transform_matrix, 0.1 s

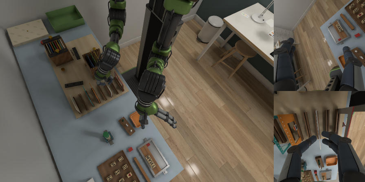R 398 139 134, -8 0 -100, -100 2 8, 13, tips 0 -16 146, 12 14 147, -12 14 146. L 336 536 319, -18 68 -71, 67 -45 -59, 126, tips 0 75 145, 12 -74 147, -12 -74 147. Base. Camera 521 545 917, -30 -30 -91, -83 55 9
right matrix: -0.025 -0.997 -0.077 0.398 -1.000 0.025 -0.004 0.139 0.006 0.077 -0.997 0.134; gripper: 0.013; thumb: 0.000 -0.016 0.146; index: 0.012 0.014 0.147; middle: -0.012 0.014 0.146
left matrix: 0.721 0.670 -0.179 0.336 0.584 -0.448 0.676 0.536 0.373 -0.592 -0.714 0.319; gripper: 0.126; thumb: 0.000 0.075 0.145; index: 0.012 -0.074 0.147; middle: -0.012 -0.074 0.147
base: 0.000 0.000 0.000

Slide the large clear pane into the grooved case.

right matrix: -0.025 -0.997 -0.077 0.398 -1.000 0.025 -0.004 0.136 0.006 0.077 -0.997 0.128; index: 0.012 0.015 0.147
left matrix: 0.721 0.670 -0.179 0.336 0.585 -0.449 0.676 0.535 0.373 -0.592 -0.715 0.319
